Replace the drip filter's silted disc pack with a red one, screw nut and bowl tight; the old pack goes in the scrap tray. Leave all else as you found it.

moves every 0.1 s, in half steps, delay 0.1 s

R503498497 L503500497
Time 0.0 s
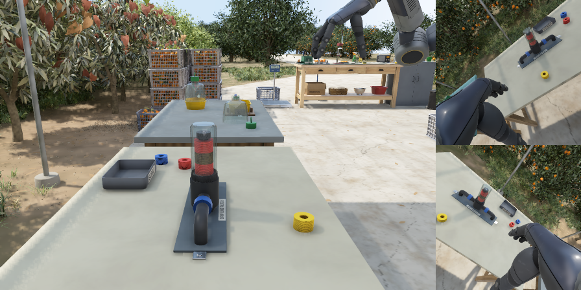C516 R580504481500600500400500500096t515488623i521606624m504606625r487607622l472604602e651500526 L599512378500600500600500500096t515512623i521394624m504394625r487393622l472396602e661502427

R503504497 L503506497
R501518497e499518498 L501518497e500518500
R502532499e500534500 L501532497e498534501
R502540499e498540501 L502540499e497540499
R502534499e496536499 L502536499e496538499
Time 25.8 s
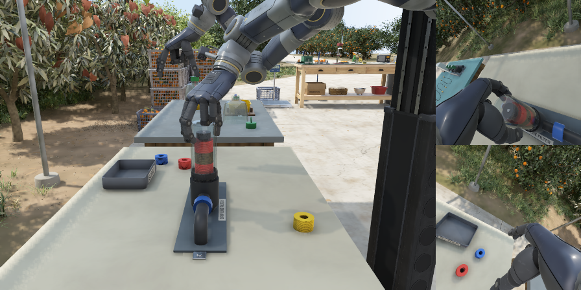C516 R471518520500600500402500520096t515488623i523606624m506606625r490540566l479539560e534517562 L492545434500600500576500565064t515493624i524414625m506414626r490459565l478460558e545471384

L504498499502602499500r500500501
L504498499502596499500l500501501e551484442
L502498499502580499500e534468468
L500498500502564499500
L500498500502558499500e517484486
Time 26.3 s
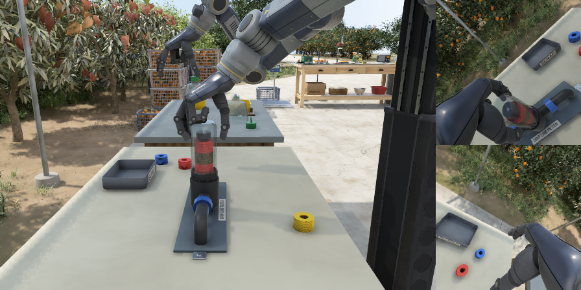C516 R471518520500600500402500520096t515488623i523606624m506606625r490540566l479539560e534517562 L493545434501600499599499486064t515493624i524414625m506414626r490460566l479461559e558464367

L499498498501556502500
L499498498501554502500
L500498500500554500500e512574479
L502498499500556500500e514606483
L504500499501566502500e506618500
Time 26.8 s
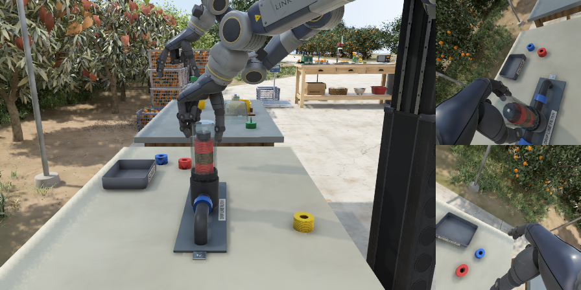C516 R471518520500600500402500520096t515488623i523606624m506606625r490540566l479539560e534516562 L492544434500600499574499433064t515493624i524414625m506414626r490460566l478461560e562470362

L504500499501576502500e492604521
L502500499500584500500
L503500501498592501500
L503500501498600501500
L503500501498604501500e428484590
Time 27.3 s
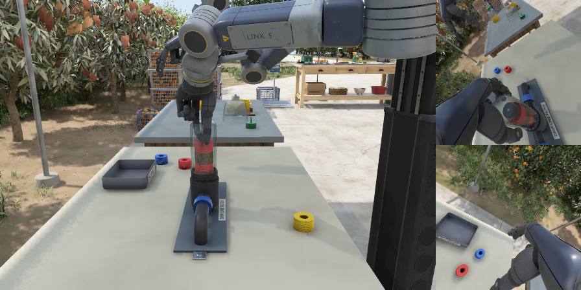C516 R471518520500600500402500520096t515488623i523606624m506606625r490540566l479539560e534517562 L492545434500600500519500402064t515493624i524414625m506414626r490460566l478461560e558491369

L504498501500590500500t500495500i500505500m500505500
L504496499500562500500
L503498497498534501500i500505500m500505500
L503498497498514501500t500501500i500505500m500505500
Li500505500m500505500
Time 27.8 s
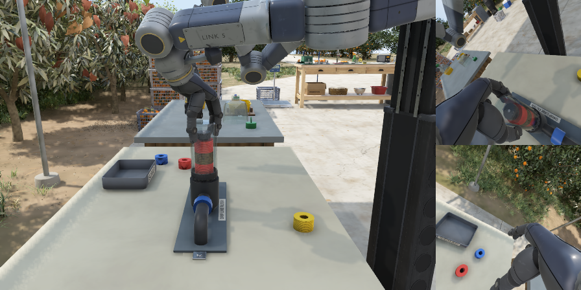C516 R471518520500600500402500520096t515488623i523606624m506606625r490540566l479539560e534517562 L492545434500600500444500417056t516490625i524419625m506419626r490460566l478461560e544488387

Lt499499500i500500499m500501500
Lt500481498i499508499m500508498r500500499l501500499
L503500497500494500500t502462492i499517497m500517495r500500497l501500497
L503498497500480500500t505450483i498526494m500525491
L503498497501456502500r500500497l501500497e525504452
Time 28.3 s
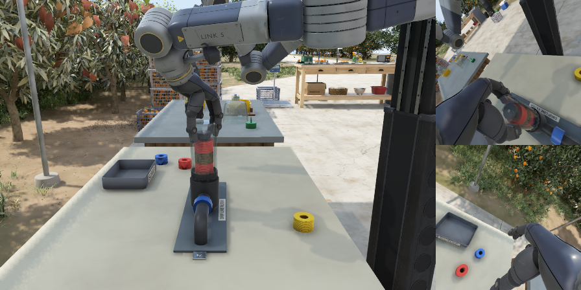C516 R471518520500600500402500520096t515488623i523606624m506606625r490540566l479539560e534517562 L492545434500600500444500417051t514488624i524421625m506421625r490460565l479461558e544488387

L504500499501426502500t506450482i497528493m499528490r500500497l501500497
L504498499500404500500r500500497
L503498497500398500500r500500497l500500498e566508423
L503500497501402502500
L504498499501412502500t507450481r500499497l500499498e544482453
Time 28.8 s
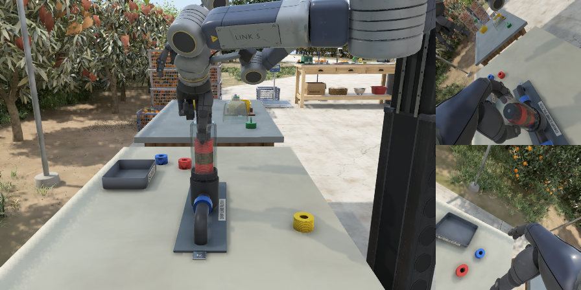C516 R471518520500600500402500520096t515488623i523606624m506606625r490540566l479539560e534517562 L492544434500600499511499401050t514487625i525422625m507422625r490460560l479461554e557490369

L504498499500420500500
L506498498502426499500
L506498498501430502500t508450481r499499499l500499499
L506500500500434500500
L506500500500432500500
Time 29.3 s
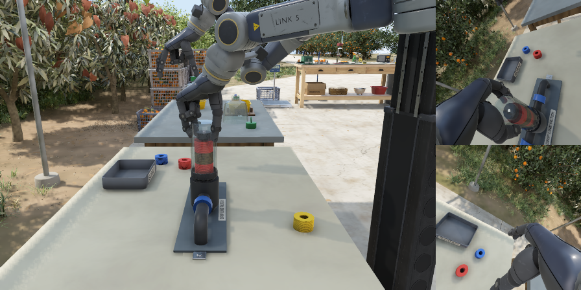C516 R471518520501600500402501520096t515488623i523606624m506606625r490540566l479539560e534517562 L492544434500600500576500435050t514486625i525422625m507422625r490459557l479460552e565482360

L506500500500428500500r500499499l500499499
L505500503498426501500
L505500503498416501500
L505498503500404500500e445516559
L505498503500398500500
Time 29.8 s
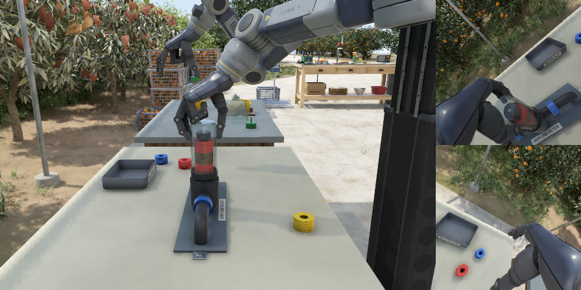C516 R471518520500600500402500520096t515488623i523606624m506606625r490540566l479539560e534517562 L492544434500600500600500501050t516486625i524421625m507422625r490458556l478458551e559483366

L503500503498398501500e440518584
L503498503498398501500
L503498501498396501500e454522592
L503500501499396498500e459508590
L503500501499396498500e462478587
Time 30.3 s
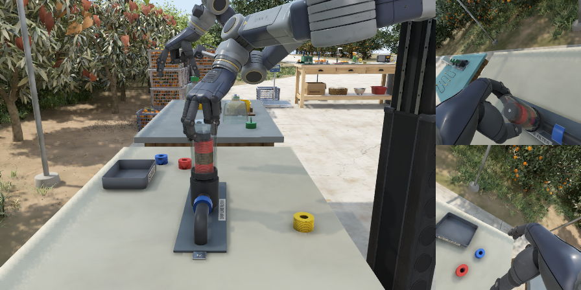C516 R471518520500600500402500520096t515488623i523606624m506606625r490540566l479539560e534517562 L492544434500600501564500577050t516487625i524421625m506422625r490458556l478458551e544488387

L503500501497396499500e470460583
L503500501498400501500t505456485i497524494m499523492r500499500e475454579
L503498501500420500500t502481497i499510499m500510498e486470557
L503498501500448500500t500501500i500499500m500499500r500501500
L503498501500476500500t500502500i500498500m500498500r500501500
